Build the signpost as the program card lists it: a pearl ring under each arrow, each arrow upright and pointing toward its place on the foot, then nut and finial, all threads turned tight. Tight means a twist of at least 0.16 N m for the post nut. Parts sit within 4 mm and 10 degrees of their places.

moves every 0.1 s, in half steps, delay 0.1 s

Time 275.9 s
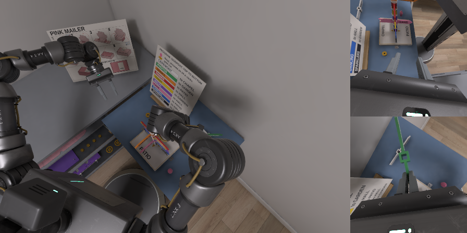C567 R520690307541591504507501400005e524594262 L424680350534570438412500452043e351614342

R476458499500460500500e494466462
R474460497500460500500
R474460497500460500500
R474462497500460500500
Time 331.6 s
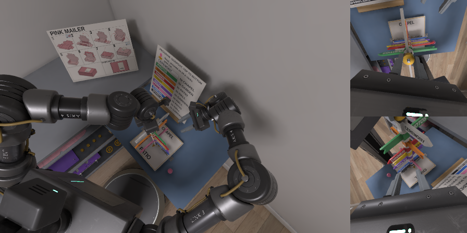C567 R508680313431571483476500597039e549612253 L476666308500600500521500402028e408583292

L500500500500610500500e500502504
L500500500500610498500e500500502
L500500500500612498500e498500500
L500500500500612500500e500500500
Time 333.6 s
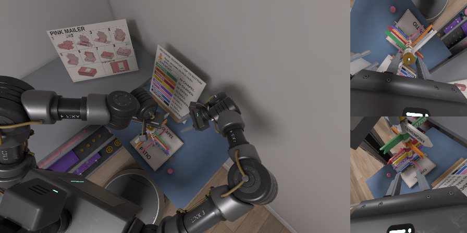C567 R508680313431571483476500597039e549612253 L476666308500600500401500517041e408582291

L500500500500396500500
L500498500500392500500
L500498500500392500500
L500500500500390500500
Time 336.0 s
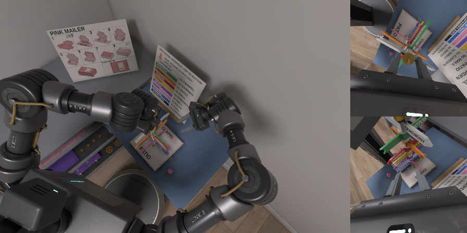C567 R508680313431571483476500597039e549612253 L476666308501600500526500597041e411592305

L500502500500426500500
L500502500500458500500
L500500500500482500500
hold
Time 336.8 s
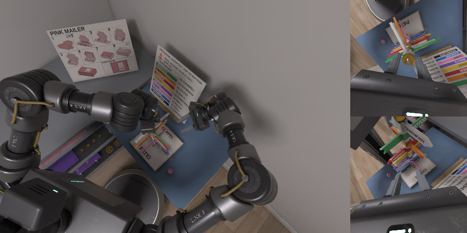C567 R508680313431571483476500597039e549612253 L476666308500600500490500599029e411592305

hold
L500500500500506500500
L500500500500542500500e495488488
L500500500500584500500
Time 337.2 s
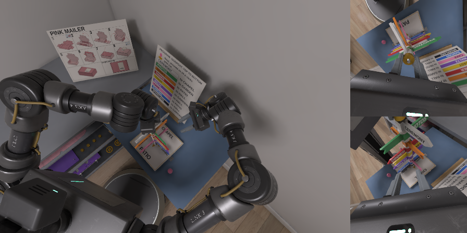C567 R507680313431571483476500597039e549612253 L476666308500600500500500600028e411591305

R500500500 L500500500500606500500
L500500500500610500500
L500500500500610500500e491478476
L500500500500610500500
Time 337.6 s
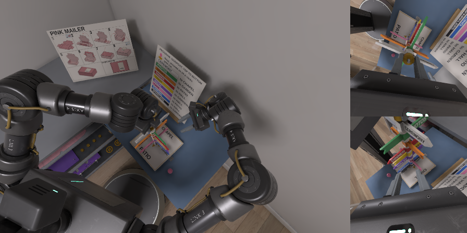C567 R507680313431571483476500597039e549612253 L476666308500600500570500572028e409588300

L500500500500610500500
L500500500500610500500
L500500500500612500500
L500500500500610500500e496484470
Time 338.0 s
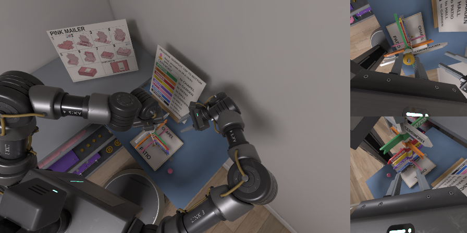C567 R507680313431571483476500597039e549612253 L476666308500600500600500501028e408584296

L500500500500610500500
L500500502502610500500e499494486
L500500502502612498500
L500500502500612500500e498500504
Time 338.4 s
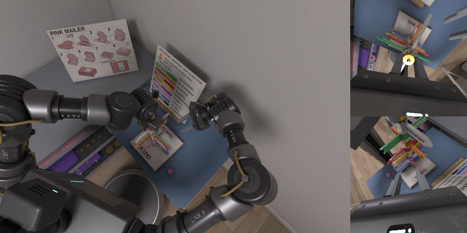C567 R508680313431571483476500597039e549612253 L476666308500600500572500430028e408582292

L500500500500610500500e500502506
L500500500500610500500e498502508
L500500500500612500500
L500500500500610500500e498500498
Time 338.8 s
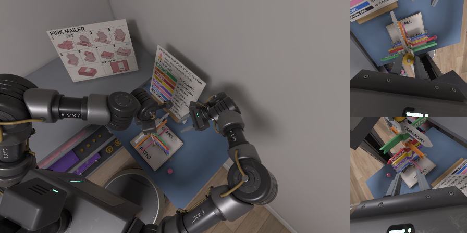C567 R508680313431571483476500597039e549612253 L476666308500600500502500400028e408582292

L500500500500610498500e498502504
L500500500500612500500e498502504
L500500500500612500500e500500504
L500500500500612500500e498500502
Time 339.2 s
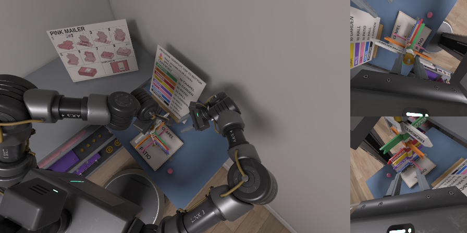C567 R508680313431571483476500597039e549612253 L476666308500600500430500428028e408583292

L500498500500610498500e498498500
L500498500500610498500e498500500
L500498500500610500500
L500498500500604500500
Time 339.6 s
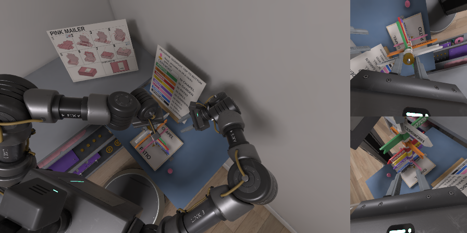C567 R508680313431571483476500597039e549612253 L476666308500600500400500498028e408583291

L500498500500568498500
L500498500500528498500
hold
hold
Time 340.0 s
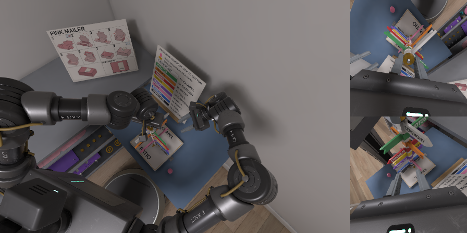C567 R508680313431571483476500597039e549612253 L476666308500600500404500528028e408582289

hold
hold
hold
hold
L500496500
hold
hold
L500496500500500498513
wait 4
L498500500500500500500
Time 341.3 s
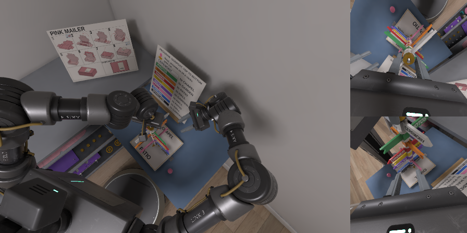C567 R508680313431571483476500597039e549612253 L476666308501600500404501528041e408581289

L498502500500476500500
L500502500500436500500
L500500500500404500500
L500500500500394500500
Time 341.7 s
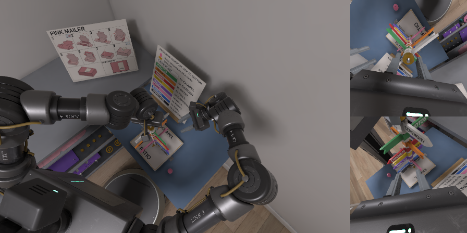C567 R508680313431571483476500597039e549612253 L476666308501600500400501499041e408583292

L498500500498392500500
L500500500498392500500
L500500500500392500500
L500500500500390502500
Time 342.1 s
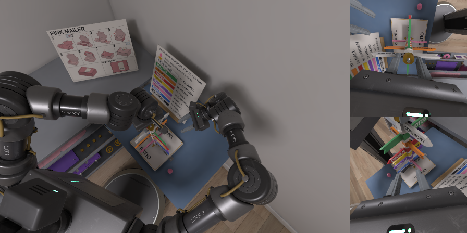C567 R507680313431571483476500597039e549612253 L476666308501600499428500430041e408586298

L498500500500392502500
L500500500500392500500
L500500500500392500500
L500500500500390500500
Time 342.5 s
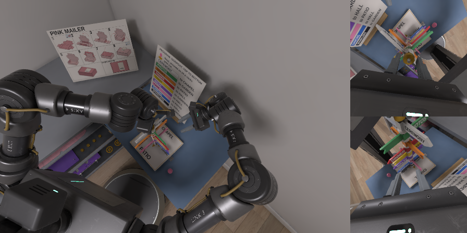C567 R508680313431571483476500597039e549612253 L476666308501600500497500400041e410589302

L500500500500390500500
L500498500500392500500e505510510
L498500500500392502500e502500500
L498500500500392502500e502500498
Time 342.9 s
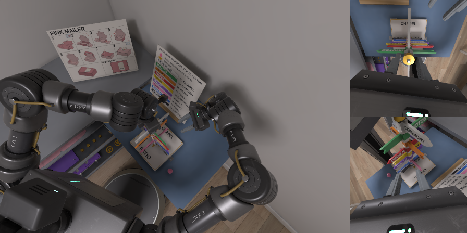C567 R508680313431571483476500597039e549612253 L476666308501600500568499427041e411592305

L500500498500392500500e500500500
L500500500500390500500e498498498
L500498500500390500500e500500500
L498500500500390500500e500502500
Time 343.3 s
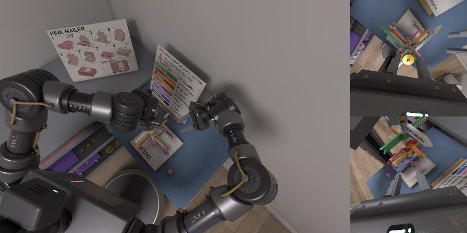C567 R508680313431571483476500597039e549612253 L476666308500600500600500495041e411592305

L500500500500392500500e498498498
L500500500500392500500e500500500
L500498498500392500500e500500502
L500500500498390500500e500500500
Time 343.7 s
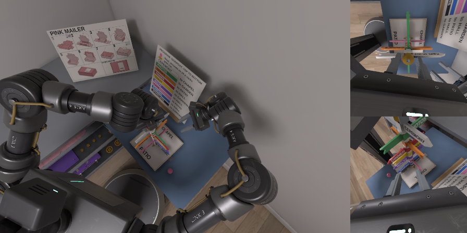C567 R508680313431571483476500597039e549612253 L476666308500600500575500566041e411592305

L500500500498390500500e498498498
L498500500500392500500e500500500
L498500500500410500500e500502502
L500502500500440500500e500498498
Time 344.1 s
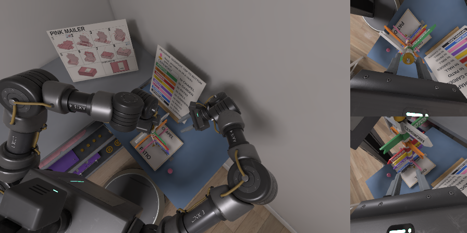C567 R508680313431571483476500597039e549612253 L476666308501600500509500600041e411592305

L500502500500472500500
L500500500500490500500
hold
hold
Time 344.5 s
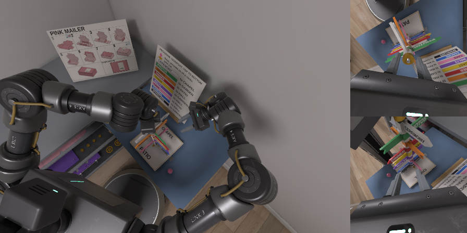C567 R508680313431571483476500597039e549612253 L476666308501600500489500599041e411591305

L498500500500502500460
hold
L500500500500500500500
hold
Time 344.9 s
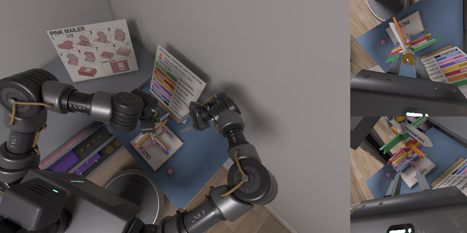C567 R508680313431571483476500597039e549612253 L476666308500600500489500599028e411591305

hold
hold
L500500500500524500500
L500500500500566500500
L500500500500598500500e491478476
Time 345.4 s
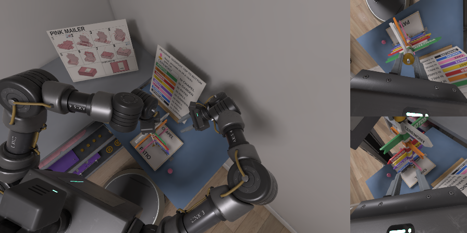C567 R507680313431571483476500597039e549612253 L476666308500600500501500600028e410591304

L500500500500608500500
L500500500500612500500
L500498500500612500500
L500498500500612500500
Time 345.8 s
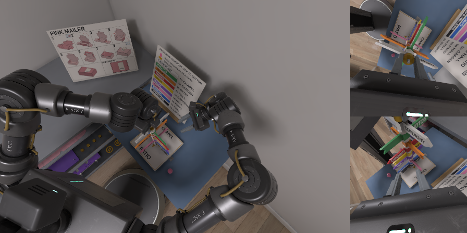C567 R507680313431571483476500597039e549612253 L476666308500600499570500572028e409586299

L500498500502612498500
L500498500502612498500e496482470
L500498500500610500500
L500498500500610500500
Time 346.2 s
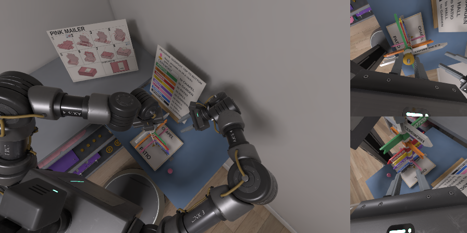C567 R508680313431571483476500597039e549612253 L476666308500600500600500502028e408583293

L500498500500612500500e498496494
L500498500500612498500e498500502
L500498500500610498500e498500502
L498498500500610498500e498498498
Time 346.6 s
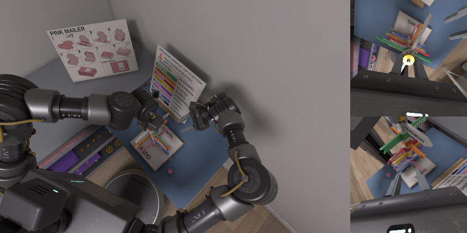C567 R508680313431571483476500597039e549612253 L476666308500600500571500430028e408583292

L498498500500610498500e498498502
L498498500500610500500e500498502
L498498500500610500500e500498500
L498498500500612500500e500500500
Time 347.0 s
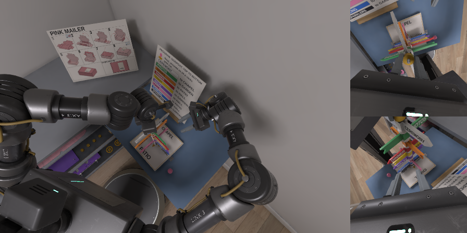C567 R508680313431571483476500597039e549612253 L476666308500600500501500400028e408583292

L498498502500610500500e498502500
L498498502500610500500e498500502
L498498502500612498500e498498500
L498498502500610498500e498498498
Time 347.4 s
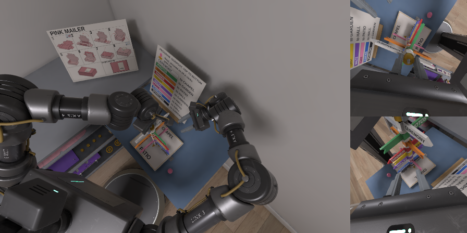C567 R508680313431571483476500597039e549612253 L476666308500600500431500428028e408583292

L498498502500612500500e500500498
L500498502502610500500e500500500
L500498502502610498500
L500498502500588498500
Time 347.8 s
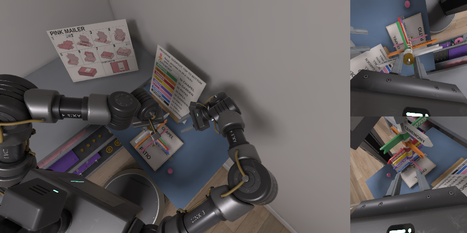C567 R508680313431571483476500597039e549612253 L476667307500600500400500498028e408582292

L500498502500546500500
L500498502500514500500
hold
R500500500
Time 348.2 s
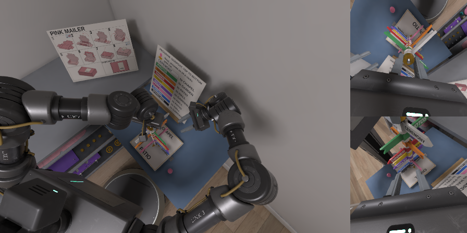C567 R508680313431571483476500597039e549612253 L476667308500600499404500529028e408582290

L500498502500498500513
hold
hold
hold
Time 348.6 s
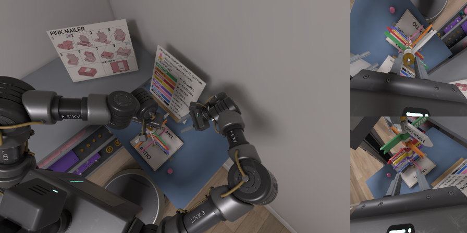C567 R508680313431571483476500597039e549612253 L476666308500600499404500528041e408582290

L500500500500492500500
L500500498500458500500
L500500498500418500500
L500500500500396500500
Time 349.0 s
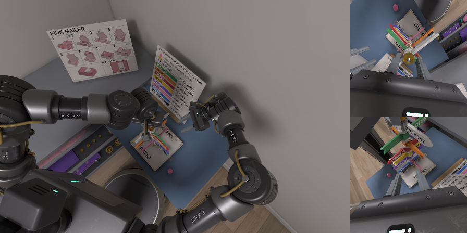C567 R508680313431571483476500597039e549612253 L476666308500600500400500500041e408583292

L500500500500390500500
L498500500500392500500
L498500500500392500500
L498500500500390500500
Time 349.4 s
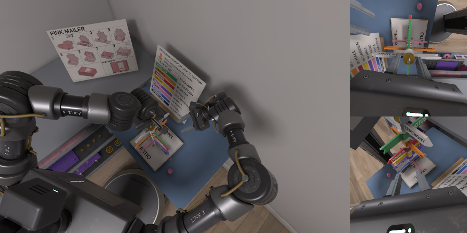C567 R508680313431571483476500597039e549612253 L476666308501600500429500430041e408586298

L500500500500392500500
L500500500500392502500
L500498500500390502500
L500500500500392500500
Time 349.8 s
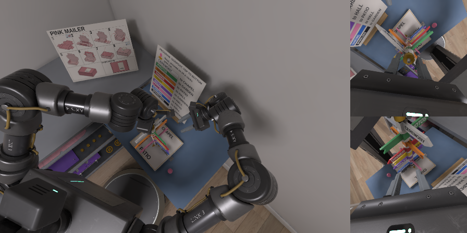C567 R508680313431571483476500597039e549612253 L476666308500600500498500400041e410589302

L500500500500390500500
L500500500500390500500e503510510
L498500500500392500500e502502500
L498500500500392500500e500498498
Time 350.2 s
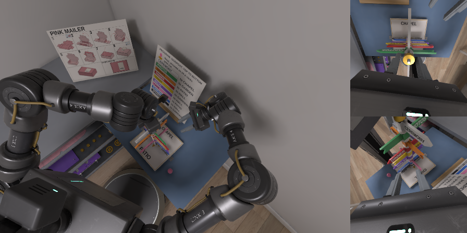C567 R508680313431571483476500597039e549612253 L476666308501600500568499427041e411592305

L500498498500392500500e500500500
L500500500500390500500e502500498
L500500500500392500500e502500500
L500500500500392500500e500500500
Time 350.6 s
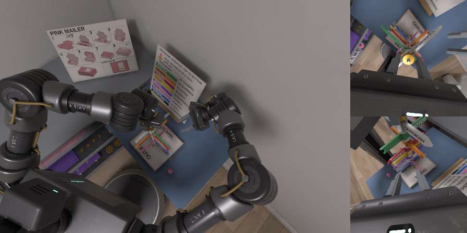C567 R508680313431571483476500597039e549612253 L476666308501600500600499495041e411592305

L500500500498392500500e500500500
R498500500 L498500500498392500500e500500500
L498498500500390500500e502500500
L500498500500392500500e502500498
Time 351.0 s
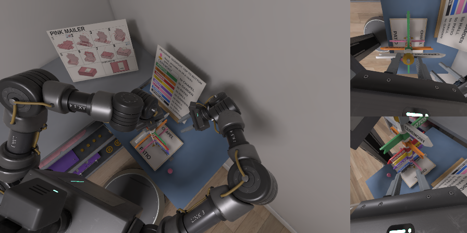C567 R507680313431571483476500597039e549612253 L476666308501600500575500566041e411592305

L500500500500390500500e502500498
L500500500500390500500e500500498
L500500500500396500500e500500500
L500502500498424500500e500498498
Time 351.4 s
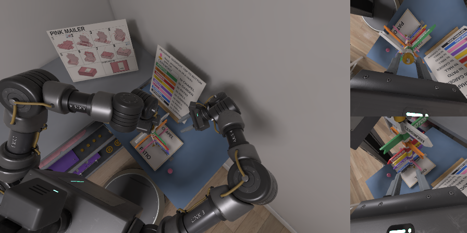C567 R507680313431571483476500597039e549612253 L476666308500600500508500600041e411592305

L498502500498458500500
L498500500500484500500
hold
hold
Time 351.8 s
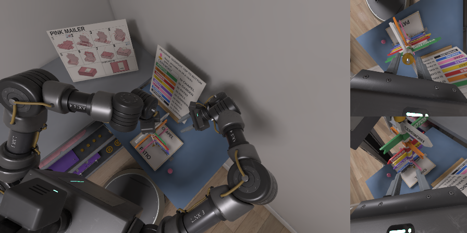C567 R507680313431571483476500597039e549612253 L476666308501600500489500599041e411592305

L500500498500500500460
hold
hold
hold
hold
